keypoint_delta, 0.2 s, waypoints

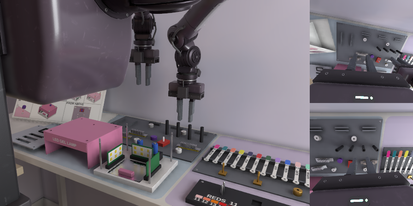R 106 287 856, 0 100 -1, 91 0 -42, 26. L -42 187 976, 0 100 0, 91 -1 -42, 26. Base. Camera 375, 0 27 96, 100 -1 0

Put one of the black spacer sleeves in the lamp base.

R520500514500500503500500504 L499500500 B500500500
